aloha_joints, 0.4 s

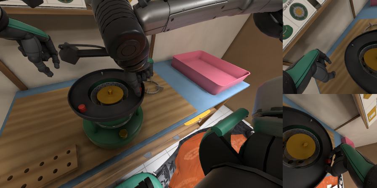R joints 144 45 -109 136 92 -104 107, 359 -166 228, -12 -21 -97, 87 -49 -1, 16, tips 15 26 124, 15 69 126, 7 44 70, -10 40 63, -21 39 56. L joints 128 42 -97 110 87 -71 51, 499 58 276, -1 1 -100, -94 34 1, 17, tips 15 -25 124, 15 -69 126, 6 -43 74, -10 -40 66, -21 -39 60. Torso joints 220. Base. Head -29 37. Camera 141 -40 453, 60 -38 -70, -47 -88 7
[2.240, 0.738, -1.686, 1.925, 1.522, -1.242, 0.894, 0.17, 0.015, -0.025, 0.124, 0.015, -0.069, 0.126, 0.006, -0.043, 0.074, -0.010, -0.040, 0.066, -0.021, -0.039, 0.060, 2.505, 0.791, -1.898, 2.382, 1.612, -1.820, 1.862, 0.16, 0.015, 0.026, 0.124, 0.015, 0.069, 0.126, 0.007, 0.044, 0.070, -0.010, 0.040, 0.063, -0.021, 0.039, 0.056, 0.220, 0.000, 0.000, 0.000, -0.500, 0.649]

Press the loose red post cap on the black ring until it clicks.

[2.240, 0.738, -1.686, 1.925, 1.522, -1.242, 0.895, 0.17, 0.015, -0.024, 0.124, 0.015, -0.069, 0.125, 0.006, -0.043, 0.074, -0.010, -0.040, 0.066, -0.021, -0.039, 0.060, 2.519, 0.796, -1.881, 2.362, 1.643, -1.840, 1.889, 0.17, 0.015, 0.026, 0.124, 0.015, 0.069, 0.126, 0.007, 0.044, 0.075, -0.010, 0.041, 0.066, -0.021, 0.039, 0.058, 0.220, 0.000, 0.000, 0.000, -0.499, 0.649]
